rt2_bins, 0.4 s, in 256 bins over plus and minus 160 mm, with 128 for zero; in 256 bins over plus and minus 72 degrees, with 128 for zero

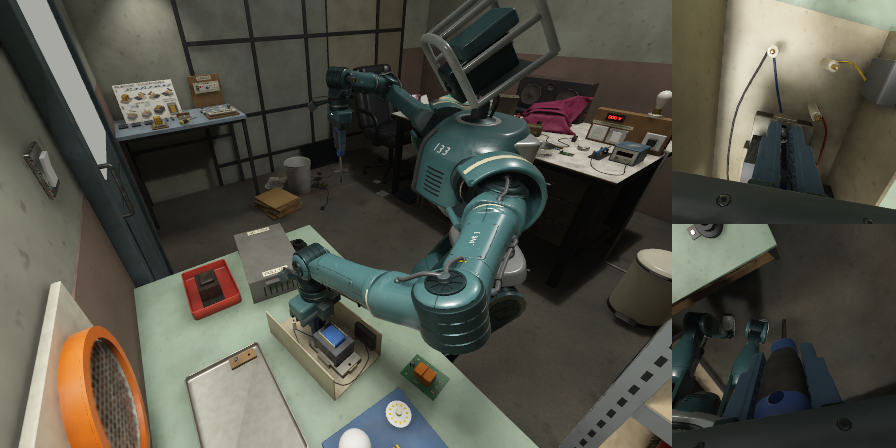R 369 -249 297, 0 1 -100, 36 -93 -1, 32. L 413 297 48, -1 1 -100, -70 -71 0, 8. Base. Camera 335 763 662, 5 -83 -56, -100 -3 -3

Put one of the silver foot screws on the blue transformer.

0 128 128 128 128 128 128 255 128 129 124 128 128 128 254 128 128 128
